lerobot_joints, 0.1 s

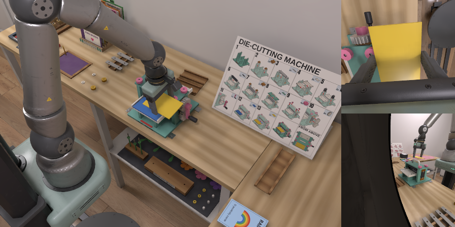R joints -2 9 -18 133 8 33 68, 399 -89 170, 11 0 -99, -99 0 -11, 79. Torso joints 529. Camera -168 -634 981, 50 45 -74, 63 -78 -5
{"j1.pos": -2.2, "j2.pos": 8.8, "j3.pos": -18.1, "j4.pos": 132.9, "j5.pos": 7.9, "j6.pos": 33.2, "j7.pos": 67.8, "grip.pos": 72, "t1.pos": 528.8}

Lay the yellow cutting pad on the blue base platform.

{"j1.pos": -8.3, "j2.pos": 7.8, "j3.pos": -15.5, "j4.pos": 138.7, "j5.pos": 6.7, "j6.pos": 27.3, "j7.pos": 77.1, "grip.pos": 67, "t1.pos": 528.7}
